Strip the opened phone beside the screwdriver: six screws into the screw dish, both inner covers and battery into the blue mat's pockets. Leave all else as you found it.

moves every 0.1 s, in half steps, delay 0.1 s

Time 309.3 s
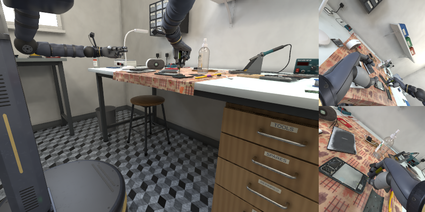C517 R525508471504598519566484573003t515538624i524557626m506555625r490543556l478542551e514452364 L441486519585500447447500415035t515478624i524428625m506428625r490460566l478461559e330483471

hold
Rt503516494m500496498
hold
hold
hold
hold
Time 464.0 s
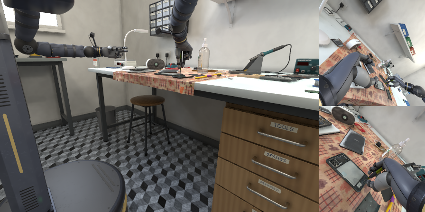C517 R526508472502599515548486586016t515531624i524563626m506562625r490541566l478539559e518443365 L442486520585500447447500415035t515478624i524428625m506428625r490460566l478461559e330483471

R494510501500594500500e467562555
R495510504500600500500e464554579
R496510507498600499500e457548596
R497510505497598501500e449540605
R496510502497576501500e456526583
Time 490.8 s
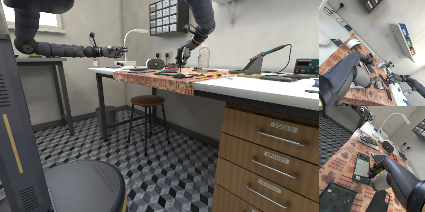C517 R528508473487598511446483583011t517533624i524560626m505558624r490542557l478541552e516443383 L442486520585500447447500415035t515478624i524428625m506428625r490460566l478461559e330483471

Rt499499500r500497504l501500503
Rm501502501r500499506l501499503
R499514497497510501500
R498514496497530501500t499499500r500501503l501498503
R499516494498548499500r500500502e512492444
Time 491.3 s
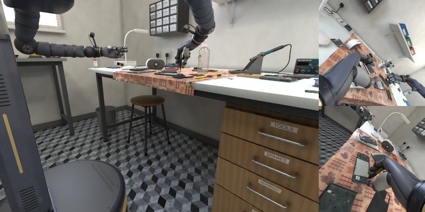C517 R528508473487598511449484584015t516532624i524562625m506562625r490540563l478540555e517443382 L442486520585500447447500415035t515478624i524428625m506428625r490460566l478461559e330483471

R497516493498558499500r500500502l500499503e514480442
R496516495499560502500e517460459
R495514497499550502500r500500501e516456479
R495516497500538500500l500501501
R495516497500532500500e507474500
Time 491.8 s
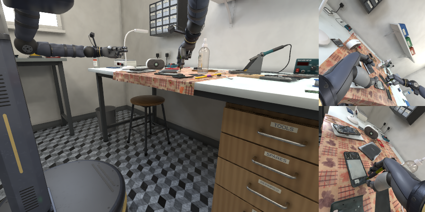C517 R528508473493599516495484599016t515531624i524562625m506562625r490540566l478538559e521435370 L442486519585500447447500415035t515478624i524428625m506428625r490460566l478461559e330483471

R496516495497528501500e502492497
R495516497497528501500e494522487
R494516498499536502500e482560476
R497516498499546502500e473580475
R500516496497552501500
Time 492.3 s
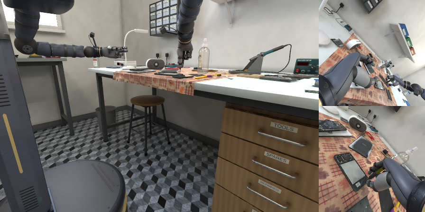C517 R526508473498598518524483596016t515531624i524562625m506562625r490540566l478539560e520437367 L442486520585500447447500415035t515478624i524428625m506428625r490460566l478461559e330483471

R499516497497560501500
R497516501498572499500
R497514501498582499500
R497514501500584500500e464554563
R496514502499584502500e463542576
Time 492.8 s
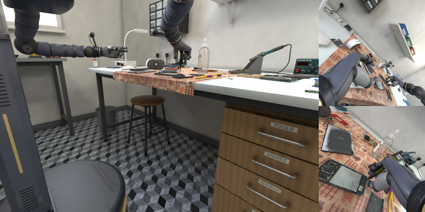C517 R527508473508598515575484564016t515531624i524562625m506562625r490540566l478539560e512454370 L442486519585500447447500415035t515478624i524428625m506428625r490460566l478461559e330483471

R498514503497584501500e458538587
R496514502497576501500e458530584
R496514502497560501500e463520569
R497514501497540501500e474512548
hold
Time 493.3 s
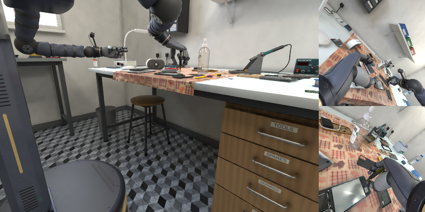C517 R526508474516598507599484500016t515531624i524562625m506562625r490540566l478539560e503462390 L441486520585500447447500415035t515478624i524428625m506428625r490460566l478461559e330483471

hold
hold
hold
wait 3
Rt500504500i500496500m500495500
hold
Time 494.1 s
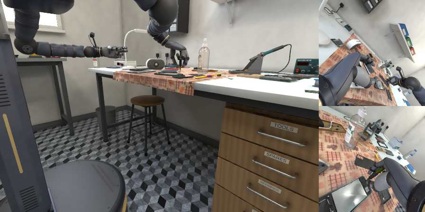C517 R526508474517598505598484492016t515531624i524562625m506562625r490540566l478539560e502463393 L442486520585500447447500415035t515478624i524428625m506428625r490460566l478461559e330483471

Ri500496500m500495500
Rt500503500i500496500m500497500
Rt500505498i499498499m500497498r500500499
Rt501512496i499495498m499494497r500500497l501500497
Rt502518493i498493497m499492495
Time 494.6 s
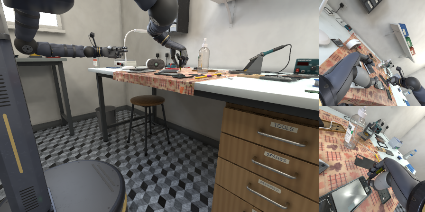C517 R526508474517598505598484492007t515535624i524557625m507557626r490540566l478539560e502463393 L442486520585500447447500415035t515478624i524428625m506428625r490460566l478461559e330483471

Rr500500497
Rt502517494m500493497r500500497l501500498
R500514500500496500500i499493497l500500498
R500514500500490500500t501517494i499492497r500500497l500500498
R501514498499484502500r500500497l500500498
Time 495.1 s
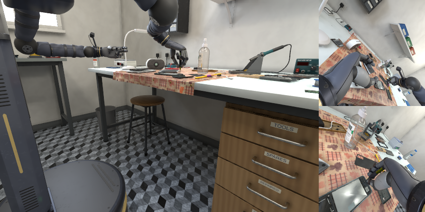C517 R526508474517598506598484493004t515537623i523556624m506555624r490540561l479539556e502463392 L442486520585500447447500415035t515478624i524428625m506428625r490460566l478461559e330483471

R501514498499480502500
R501514498499474502500r500501498l500501498
R501514498499468502500
R502514497500462500500
R502514497500460500500r499501499l500501498
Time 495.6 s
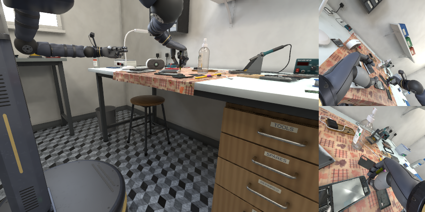C517 R526508474515599508598484514003t516537624i524556624m506554624r490541558l479540553e505462386 L441486520585500447447500415035t515478624i524428625m506428625r490460566l478461559e330483471

R502514497499460502500e520484458
R502514497499460502500e519482460
R502514497500460500500t499517494r500501499e516484460
R502514497500460500500e514484464
R502514497499460502500e514482466
